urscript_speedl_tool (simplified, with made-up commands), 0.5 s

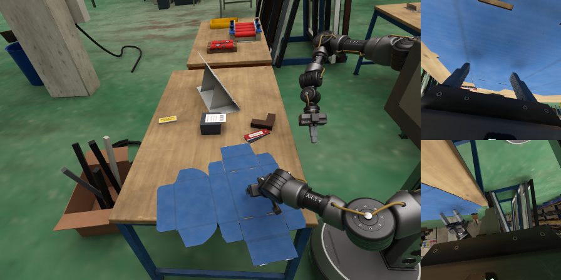R 403 734 805, -5 63 -77, 100 0 -7, 0. L 134 818 616, -8 81 58, -99 1 -14, 90. Base. Camera 1633, -6 65 76, 100 9 0

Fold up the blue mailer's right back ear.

right: speedl(in_tool([0.000, 0.000, 0.000, 0.00, 0.00, 0.00]), a=5)
right: rq_move(255)
left: speedl(in_tool([0.026, 0.005, 0.036, 0.00, 0.00, -0.01]), a=5)
left: rq_move(46)
set_base([0.000, 0.000, 0.000])
